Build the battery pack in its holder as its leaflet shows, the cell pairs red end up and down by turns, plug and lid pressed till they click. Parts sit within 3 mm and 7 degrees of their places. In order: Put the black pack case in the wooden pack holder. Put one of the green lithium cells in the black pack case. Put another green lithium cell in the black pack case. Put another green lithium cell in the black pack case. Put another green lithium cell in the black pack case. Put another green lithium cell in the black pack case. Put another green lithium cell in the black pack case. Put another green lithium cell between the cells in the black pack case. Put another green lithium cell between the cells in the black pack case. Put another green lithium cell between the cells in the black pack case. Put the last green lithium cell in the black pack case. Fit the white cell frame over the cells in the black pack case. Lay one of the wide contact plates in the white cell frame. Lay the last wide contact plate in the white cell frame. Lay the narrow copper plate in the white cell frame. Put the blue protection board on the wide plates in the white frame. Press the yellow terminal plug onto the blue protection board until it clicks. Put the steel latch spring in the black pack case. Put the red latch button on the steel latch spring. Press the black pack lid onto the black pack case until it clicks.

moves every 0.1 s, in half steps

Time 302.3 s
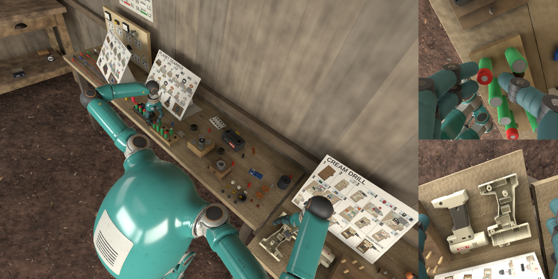C547 R600714332500600500447500585126t500425646i512574647m488574647e567688274 L445752511500600500593500537021t500520646i512482647m488482647e383688470

L499514498
L500504500
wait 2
Lt500494500i500505500m500505500
hold
Lt500494500i500505500m500505500
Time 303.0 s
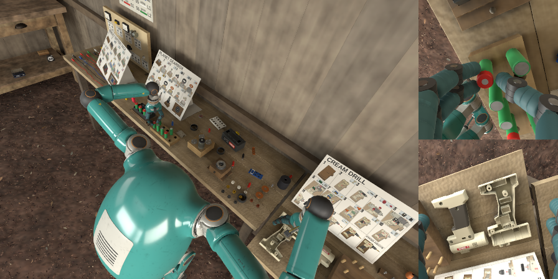C547 R600714332500600500447500585126t500425646i512574647m488574647e567688274 L445753511500600500593500537014t500516646i512485647m488485647e383689470

Lt500494500i500505500m500506500
Lt500499500i500503500m500501500
Lt500496498i500503499m500503499
Lt500492496i500505497m500506497
Lt500490495i500506497m500508497
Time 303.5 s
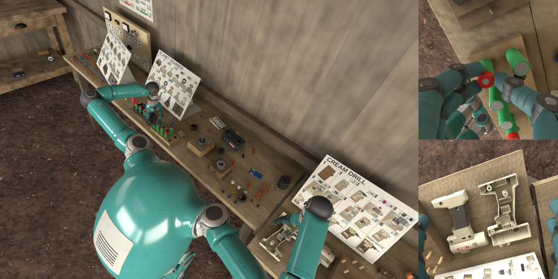C547 R600714332500600500447500585126t500425646i512574647m488574647e567688274 L445753511500600500593500537009t500513646i512487647m488487647e383689470

L500488500
L500466500i500506498m500507497
L500440500t500492497
L500416500
L491416515500494500500
